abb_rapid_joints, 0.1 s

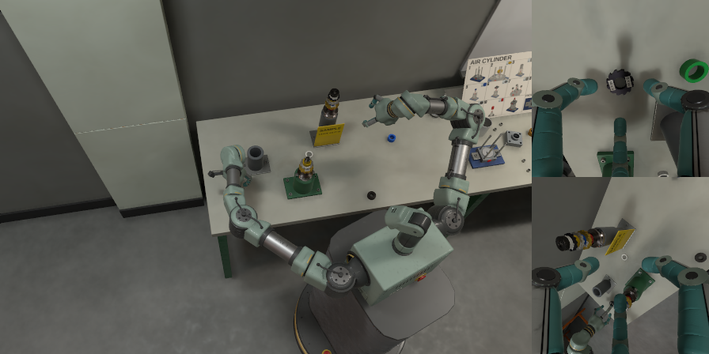R joints 118 45 -76 111 -132 130 37, 488 -220 1209, 48 0 -87, -84 29 -46, 59, tips 0 -38 146, 33 19 146, -32 19 146. L joints 90 32 -98 59 -116 100 4, 630 291 884, 0 0 -100, 99 14 0, 64, tips 0 40 147, 34 -20 147, -34 -20 147. Torso joints 333. Base. Camera -209 660 2692, 40 -24 -88, -49 -87 2
T_ROB_R: MoveAbsJ [118.3,45.1,-75.6,111.3,-132.4,129.6,36.6], vmax, fine, tool0;
T_ROB_R: g_MoveTo 59.1;
T_ROB_R: Set_thumb [0.0,-37.5,146.4];
T_ROB_R: Set_index [32.6,19.1,146.1];
T_ROB_R: Set_middle [-32.4,18.5,146.3];
T_ROB_L: MoveAbsJ [90.3,32.4,-98.2,58.9,-116.2,99.8,3.7], vmax, fine, tool0;
T_ROB_L: g_MoveTo 63.5;
T_ROB_L: Set_thumb [0.0,40.1,146.9];
T_ROB_L: Set_index [34.4,-19.8,146.7];
T_ROB_L: Set_middle [-34.1,-20.0,146.8];
Set_torso [332.6];
Set_base [0.0,0.0,0.0];

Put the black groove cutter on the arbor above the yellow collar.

T_ROB_R: g_MoveTo 59.2;
T_ROB_R: Set_thumb [0.0,-37.6,146.3];
T_ROB_R: Set_index [32.6,19.3,146.0];
T_ROB_R: Set_middle [-31.8,18.2,146.3];
T_ROB_L: MoveAbsJ [87.1,32.3,-97.6,59.0,-116.8,96.3,5.2], vmax, fine, tool0;
T_ROB_L: g_MoveTo 64.1;
T_ROB_L: Set_thumb [0.0,39.6,147.1];
T_ROB_L: Set_index [34.4,-20.3,146.7];
T_ROB_L: Set_middle [-34.4,-20.2,146.9];
Set_base [0.1,0.1,0.0];
